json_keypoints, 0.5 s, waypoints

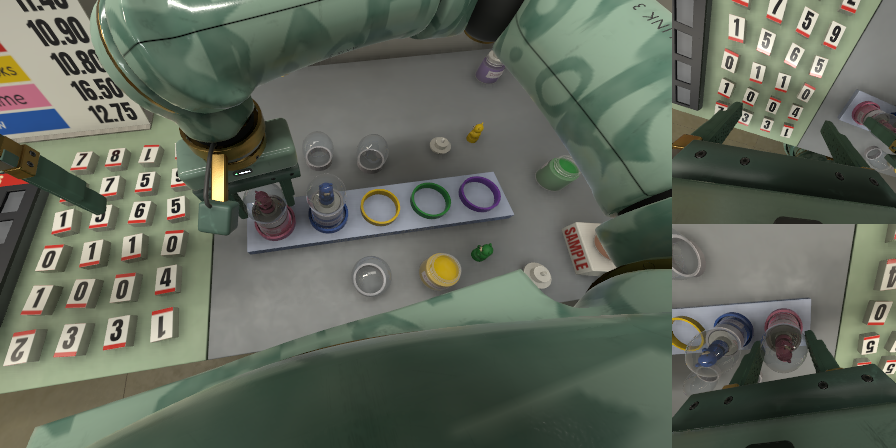R 382 31 884, 1 1 -100, -1 100 1, 57. L 388 254 963, 1 0 -100, 1 -100 0, 110. Base. Camera 194 -17 1193, 38 -11 -92, -29 -96 0
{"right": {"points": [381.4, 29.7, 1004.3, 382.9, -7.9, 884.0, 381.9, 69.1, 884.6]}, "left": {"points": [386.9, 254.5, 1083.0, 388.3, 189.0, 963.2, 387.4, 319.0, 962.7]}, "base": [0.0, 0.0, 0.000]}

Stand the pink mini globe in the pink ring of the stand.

{"right": {"points": [382.4, 31.0, 996.3, 352.0, 15.4, 876.4, 412.8, 45.8, 876.3]}, "left": {"points": [388.2, 254.3, 1083.4, 388.1, 189.4, 963.4, 388.0, 319.4, 963.4]}, "base": [0.0, 0.0, 0.001]}
